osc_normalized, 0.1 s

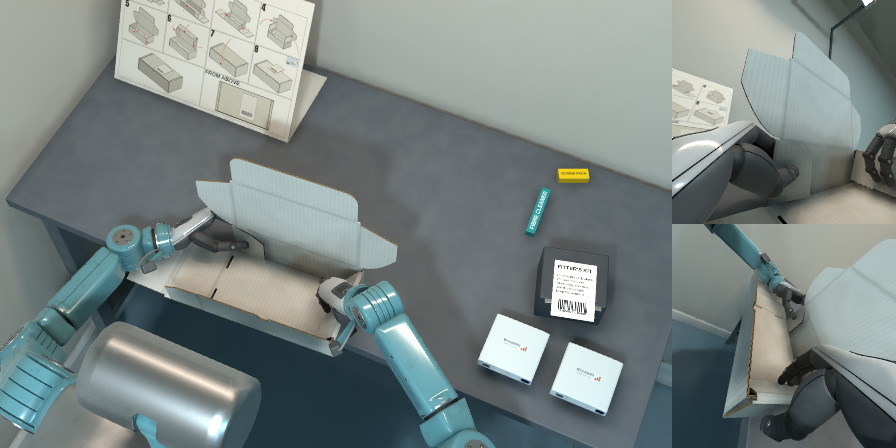R 529 4 842, 2 -3 -100, 43 90 -2, 52, tips 15 15 125, 21 77 126, 4 88 125. L 576 240 841, 22 -90 -37, -85 1 -53, 0, tips 23 -46 120, 20 -62 126, 5 -54 123. Base. Camera -143 -414 2454, 44 28 -85, 51 -86 -1

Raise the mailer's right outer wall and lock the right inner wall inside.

[0.013, 0.002, 0.001, -0.006, 0.005, 0.093, -0.01, 0.000, 0.017, -0.003, 0.000, -0.016, -0.003, 0.001, -0.015, -0.003, 0.000, 0.000, 0.000, 0.000, 0.000, 0.000, 1.00, 0.000, 0.000, 0.000, 0.000, 0.000, 0.000, 0.000, 0.000, 0.000, 0.000, 0.000, 0.000]
